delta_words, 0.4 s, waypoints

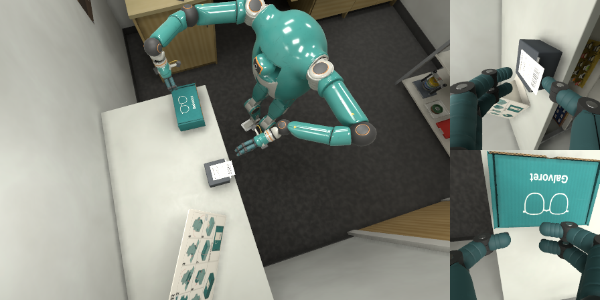R -282 959 645, 13 99 -12, 31 -15 -94, 33, tips 0 -25 129, 12 24 130, -12 24 131. L 64 1001 293, -82 44 -36, 39 90 21, 38, tips 0 31 146, 12 -24 147, -12 -24 147. Base. Camera 1145, -1 96 29, 100 1 0

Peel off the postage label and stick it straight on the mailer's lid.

R left 8 down 2 near 4 tipaway 4 cw 3 tipleft 4 open 1t500500500i500500500m500500500 L right 19 near 34 tipnear 8 cw 2 tipleft 14 close 11t500493500i500502500m500502499 B500500500
